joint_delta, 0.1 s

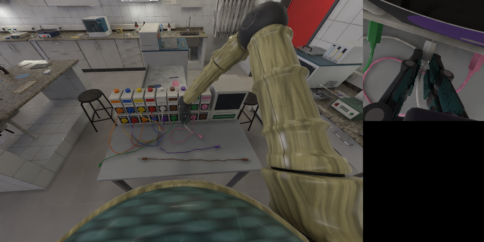R joints 119 6 23 101 -72 -26 72, 769 -71 73, 20 0 -98, 0 -100 0, 15. Torso joints 730. Camera 127 -7 777, 67 -4 -74, -7 -100 0

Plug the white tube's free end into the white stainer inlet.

R491504505476492497495485
